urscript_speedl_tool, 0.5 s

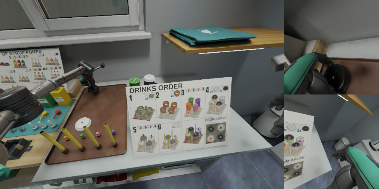R 370 250 183, 0 100 0, 68 0 74, 96, tips 15 -12 123, 21 106 124, 4 106 125, -13 107 122, -28 104 102. L -379 429 608, 0 100 0, 72 0 -69, 72, tips 15 -2 125, 24 -89 126, 7 -90 125, -9 -40 61, -21 -39 55. Base. Camera 485, -3 64 77, 100 4 0

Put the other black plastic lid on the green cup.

speedl(in_tool([0.000, 0.000, 0.000, 0.00, 0.00, 0.00]), a=5) # right
rq_move(0) # right
set_thumb([0.000, 0.000, 0.000]) # right
set_index([0.000, 0.000, 0.000]) # right
set_middle([0.000, 0.000, 0.000]) # right
set_ring([0.000, 0.000, 0.000]) # right
set_little([0.000, 0.000, 0.000]) # right
speedl(in_tool([0.082, 0.136, -0.083, -0.01, 0.01, 0.65]), a=5) # left
rq_move(103) # left
set_thumb([0.000, 0.000, 0.000]) # left
set_index([0.000, 0.000, 0.000]) # left
set_middle([0.000, 0.000, 0.000]) # left
set_ring([-0.002, -0.002, -0.001]) # left
set_little([0.000, -0.002, -0.002]) # left
set_base([0.000, 0.000, 0.000])
